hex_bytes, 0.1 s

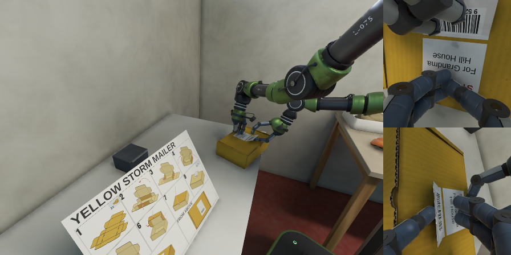R 324 473 791, -86 50 13, -41 -82 40, 20, tips 0 -22 146, 12 16 147, -12 16 147. L 257 487 844, 19 96 20, -67 28 -69, 0, tips 0 2 144, 12 -3 147, -12 -4 146. Base. Camera 582, 0 48 88, 100 0 0

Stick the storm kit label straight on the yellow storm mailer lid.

8018037F2800800800D3F800800800800800800800800800800800800800800800FF98007D67E88008227EA80082A7EF800800800
